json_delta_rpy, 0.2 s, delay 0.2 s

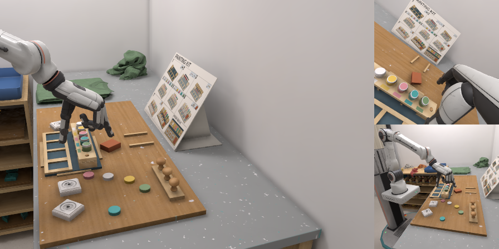R 586 39 919, 0 0 -100, 97 23 0, 87, tips 21 -7 178, 25 140 179, 8 63 121, -14 57 94, -30 55 85. Base. Camera 733 -1030 1416, 14 91 -40, 99 -14 4

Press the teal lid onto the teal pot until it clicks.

{"arm": {"grip": 0.72}}
